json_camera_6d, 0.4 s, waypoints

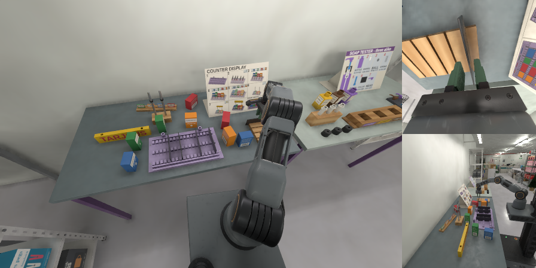R 364 -116 882, 0 61 79, -20 -78 60, 22. Base. Camera 709, 0 -61 -79
{"arm": {"position": [0.364, -0.116, 0.882], "rotation": [-0.980, 0.155, -0.122, -0.197, -0.778, 0.596], "gripper": 0.022}, "base": [0.000, 0.000, 0.000]}

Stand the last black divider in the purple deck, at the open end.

{"arm": {"position": [0.364, -0.092, 0.913], "rotation": [-0.980, 0.155, -0.122, -0.197, -0.778, 0.596], "gripper": 0.014}, "base": [0.000, 0.000, 0.000]}
